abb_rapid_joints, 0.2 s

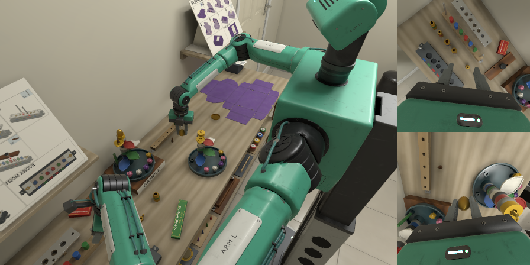R joints 84 23 -107 91 83 -70 -42, 586 -65 161, 1 1 -100, -93 -38 -1, 27. L joints 53 83 -66 117 55 -75 -100, 514 515 254, 33 27 -90, 65 -76 1, 51. Torso joints 782. Base. Camera 72 670 975, 37 -64 -67, -87 -49 0
T_ROB_R: MoveAbsJ [83.7,23.1,-107.0,91.2,82.9,-70.1,-41.8], vmax, fine, tool0;
T_ROB_R: g_MoveTo 27.3;
T_ROB_L: MoveAbsJ [53.0,82.9,-65.9,117.3,54.9,-74.8,-99.5], vmax, fine, tool0;
T_ROB_L: g_MoveTo 50.7;
Set_torso [781.8];
Set_base [0.0,0.0,0.0];

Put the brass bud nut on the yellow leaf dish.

T_ROB_R: MoveAbsJ [87.6,25.6,-105.6,97.9,85.5,-73.4,-46.4], vmax, fine, tool0;
T_ROB_R: g_MoveTo 21.4;
T_ROB_L: MoveAbsJ [53.1,83.0,-65.8,117.4,55.0,-75.0,-99.6], vmax, fine, tool0;
Set_torso [780.3];
Set_base [0.0,0.1,0.0];
